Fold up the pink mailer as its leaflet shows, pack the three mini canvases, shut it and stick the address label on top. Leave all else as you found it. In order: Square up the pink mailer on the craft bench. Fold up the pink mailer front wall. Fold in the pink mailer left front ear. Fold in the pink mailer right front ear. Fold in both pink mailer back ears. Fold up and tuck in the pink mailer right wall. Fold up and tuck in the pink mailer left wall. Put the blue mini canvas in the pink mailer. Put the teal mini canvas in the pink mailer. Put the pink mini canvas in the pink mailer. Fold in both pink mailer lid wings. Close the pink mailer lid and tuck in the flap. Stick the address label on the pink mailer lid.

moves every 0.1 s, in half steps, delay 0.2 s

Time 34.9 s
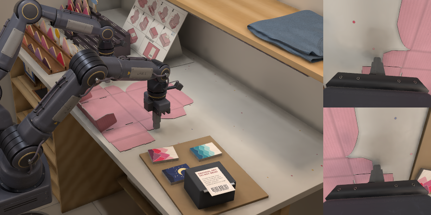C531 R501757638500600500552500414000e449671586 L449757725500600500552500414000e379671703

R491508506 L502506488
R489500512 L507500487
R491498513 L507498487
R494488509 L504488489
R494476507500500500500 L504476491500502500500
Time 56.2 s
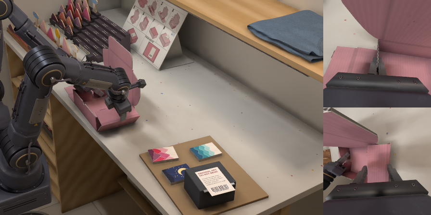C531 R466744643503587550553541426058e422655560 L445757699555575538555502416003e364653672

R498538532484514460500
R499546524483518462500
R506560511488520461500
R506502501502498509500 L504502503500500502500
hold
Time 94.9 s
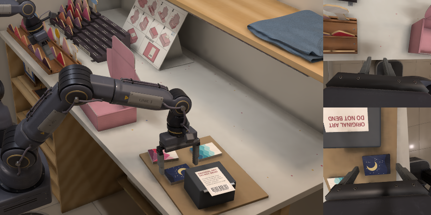C531 R519753570504599491410500457110e445669556 L391731728533594504547488412034e304664687

R498518498
hold
hold
hold
R500498500500500500497
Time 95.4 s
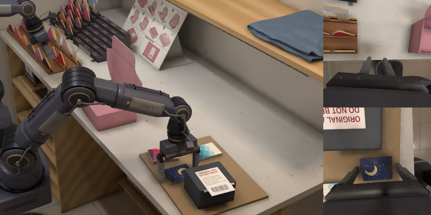C531 R519758570504599491410500457107e446670556 L391731728533594504547488412034e304664687

hold
R498498500500500500497
hold
R498498500500500498497
hold
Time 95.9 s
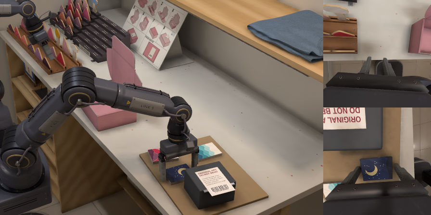C531 R519757570504599491410500457101e446670557 L391731728533594504547488412034e304664687

R498500500500500500497
hold
R498498500500500500497
hold
R500498500500500500497
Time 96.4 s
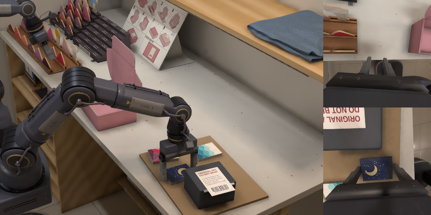C531 R519758570504599491410500457092e446670557 L391731728533594504547488412034e304664687

hold
R498500500500500500497
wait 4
R498482500
R498458502
R490414508
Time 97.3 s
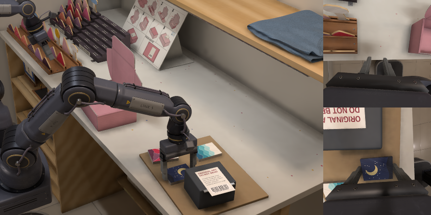C531 R519757570504599490410500457090e446670557 L391731728533594504547488412034e304664688

R475390521500496500500
R447410548500478500500
R419458575500458500500
R404490589500446500500
R406498589500446500500
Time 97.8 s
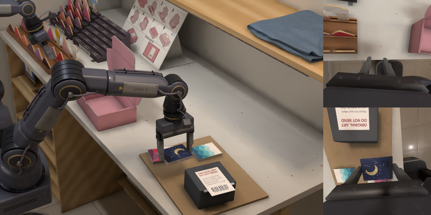C531 R512738577505599491415500448090e434662557 L391731728533594504547488412034e304664687

R404502591500444500500
R404502591500444500500
R408502591500444502500
R413502595500444502500
R422500602502444500500e510500510
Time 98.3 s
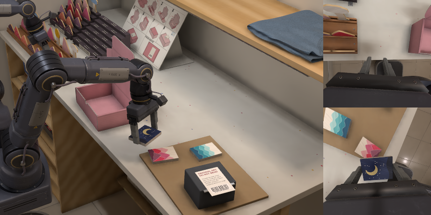C531 R487738601510599494450500413090e424657556 L391731728533594504547488412034e304663688

R429500610502444500500
R440500612502444502500
R443500619500442502500
R445498619500444500500
R447500618502446500500
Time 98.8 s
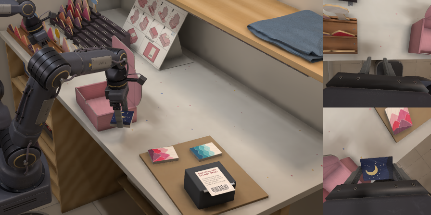C531 R470738626511599499494500400090e428658560 L391731728533594504547488412034e304663687

R445498621502448500500
R447498618502454500500
R449498612502470500500e531528588
R457500593e521526580
R472500558
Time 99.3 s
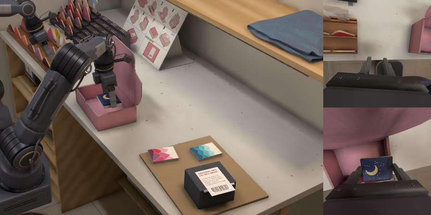C531 R455738660509599504544500410090e440664584 L391731728533594504547488412034e304663687

R490498520
hold
hold
hold
hold
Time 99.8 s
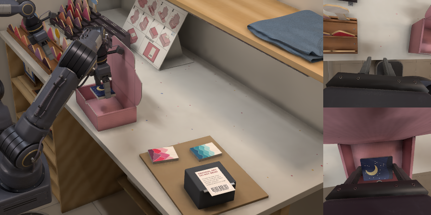C531 R450738671509599505545500411090e441666591 L391731728533594504547488412034e304663687

R501498496
hold
R501498496
hold
hold
hold
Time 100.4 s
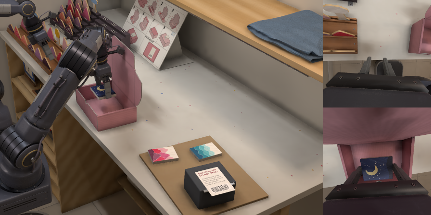C531 R451738670509599505545500411090e441666590 L391731728533594504547488412034e304663687

R498526498
R498552498
R501568496
R501564496
R500552498
R498542498
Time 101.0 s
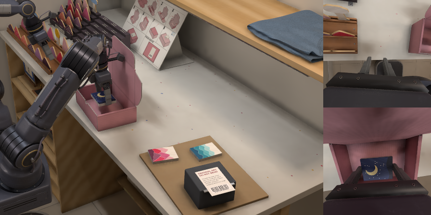C531 R451747670509599505545500411090e443667592 L391731728533594504547488412034e304663687

R498532498
R498526498500500500515
R498514498
hold
hold
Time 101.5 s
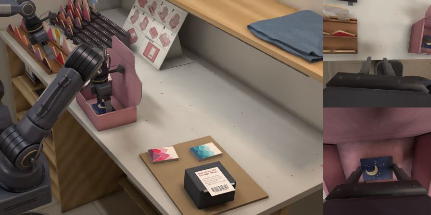C531 R451759670509599505545500411090e445670595 L391731728533594504547488412034e304663687

R500498498
hold
hold
hold
R500436498
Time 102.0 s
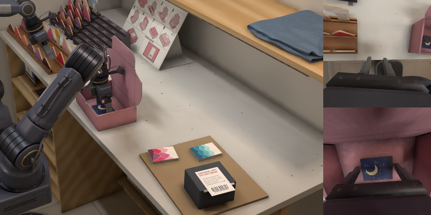C531 R451759670509599505545500411105e445670595 L391731728533594504547488412034e304663687

R504376491e477472463
R520358461503500496500e473466433
R542396423501500496497 L498498498
R565442391501500494500
R575482372503502495500
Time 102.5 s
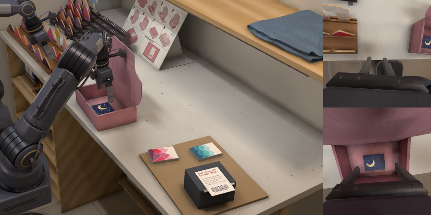C531 R454737665511599506545500411105e441665587 L390731728533594504547488412034e304663688

R581504361503502495500
R583508362501502494497
R591508374502502492497
R604508382502502492500
R618506404504502493500
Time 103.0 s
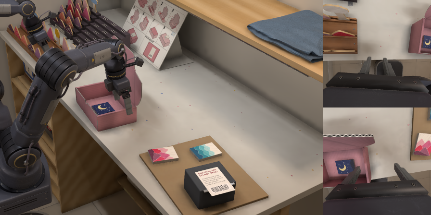C531 R474734632515599508544500410099e431659562 L391731728533594504547488412034e304664687

R635506417504502493500
R644506433502500492500
R647504440502500492500e573540501
R648504444
R641504447501502496500
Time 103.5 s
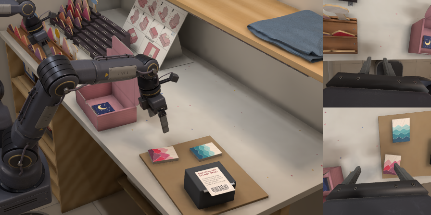C531 R507736610521597510543500410099e433661556 L391731728533594504547488412034e304664687

R624504454
R593502464
R551500482
R517498495
hold
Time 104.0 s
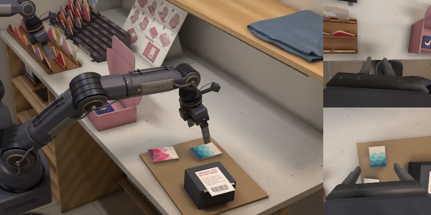C531 R538737598523597511542500409099e452675558 L391731728533594504547488412034e303664687

R498498502
hold
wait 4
R498498502
hold
hold
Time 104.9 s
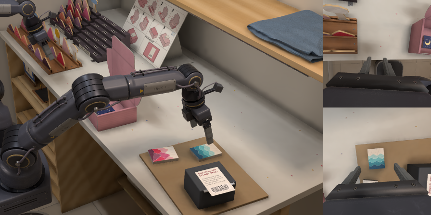C531 R539737598524597511542500409099e454676559 L391731728533594504547488412034e303664687

R498498500
hold
R502512502
R509540506
R514562509
R516564509502500500500
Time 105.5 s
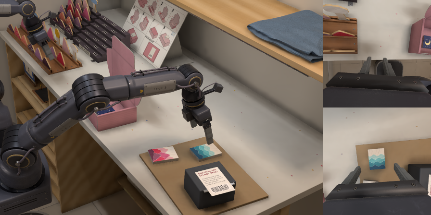C531 R539738599524597511542500409099e454676559 L391731728533594504547488412034e303663687

R513552507
R509542504
R507536504
R507532504
R504524503500500500497
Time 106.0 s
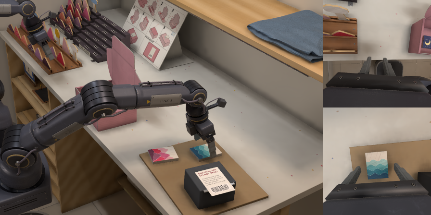C531 R543754601523597512542501409099e460683561 L391731728533594504547488412034e303664687

hold
R498500500
hold
R500498500500500500497
hold
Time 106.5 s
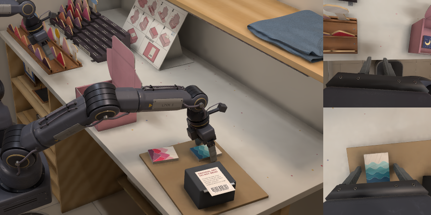C531 R544757601523597511542501409096e461684561 L391731728533594504547488412034e303664687

R498498500500500500497
hold
R498498500500500498497
hold
R498498498500500500497
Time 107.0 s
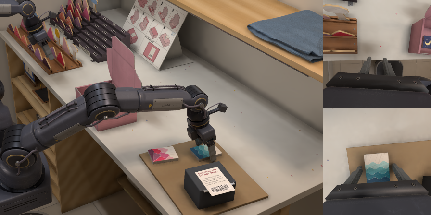C531 R544757601523597512542501409087e461684561 L391731728533594504547488412034e303664687

hold
R498500500500500500497
hold
R498498500500500500497
hold
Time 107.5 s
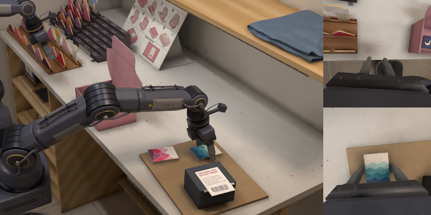C531 R544757601523597511542500409081e461684561 L391731728533594504547488412034e303664687

R498498500500500500497
hold
R498498500500500500497
hold
R500498500500500500497
